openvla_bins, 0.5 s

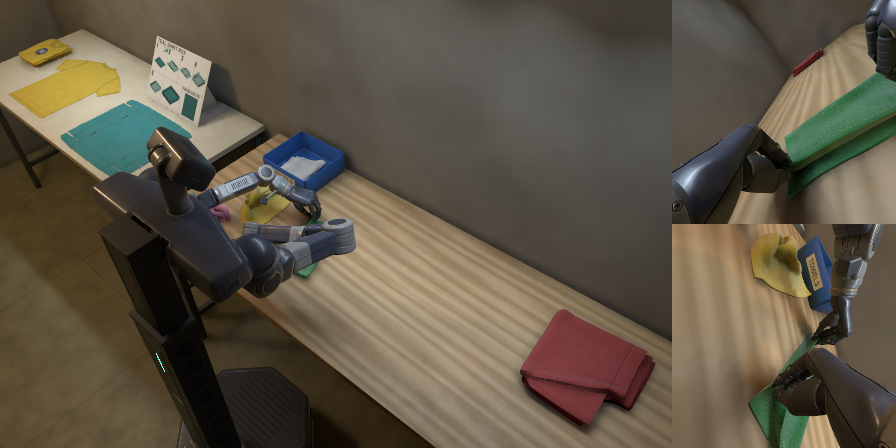R -173 115 2022, 41 74 54, 15 -64 76, 0, tips 17 46 123, 24 59 128, 6 43 123, -13 47 122, -28 49 110. L -84 -21 2157, 41 74 54, -84 8 53, 0, tips 14 -41 125, 20 -52 126, 4 -52 125, -12 -47 122, -28 -49 109. Base. Camera 2305, -6 -72 -69

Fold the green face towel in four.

128 127 127 128 128 128 105 126 91 138 128 157 132 127 154 130 128 144 128 128 143 128 128 128 128 128 128 128 1 128 128 128 128 128 128 128 128 128 128 128 128 128 128 128 128 128 128
